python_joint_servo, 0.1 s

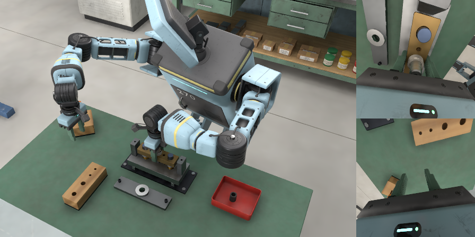R joints 136 43 -102 89 103 -91 -55, 557 -261 184, 0 0 -100, 99 17 0, 46. L joints 123 18 -94 112 -86 86 13, 401 16 103, -1 0 -100, -99 -16 1, 44. Torso joints 394. Base. Camera 1128 655 1212, -58 -43 -69, -60 80 0
right.servo_j([2.377, 0.746, -1.787, 1.555, 1.805, -1.585, -0.959])
right.gripper.move(0.046)
left.servo_j([2.143, 0.307, -1.641, 1.947, -1.506, 1.497, 0.228])
left.gripper.move(0.044)
torso.move(0.394)
base.move(0.000, 0.000, 0.000)

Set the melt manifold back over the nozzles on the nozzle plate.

right.servo_j([2.378, 0.747, -1.786, 1.556, 1.805, -1.586, -0.958])
left.servo_j([2.144, 0.307, -1.641, 1.948, -1.505, 1.496, 0.227])
left.gripper.move(0.034)
